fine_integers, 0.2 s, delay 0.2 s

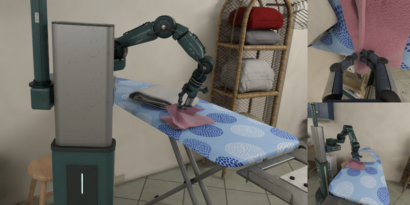R 159 -391 977, 31 35 -88, -84 -34 -43, 2, tips 0 -8 122, 10 9 122, -10 8 122. Camera -1167 -163 1385, 95 -8 -29, -6 -100 6
15934,-39116,97653,-22373,14334,-1074,243,0,-843,12161,967,878,12222,-967,801,12208

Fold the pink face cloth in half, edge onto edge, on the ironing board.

17501,-38259,95965,-20109,15354,-4964,0,0,483,11455,967,-106,11830,-967,-68,11838
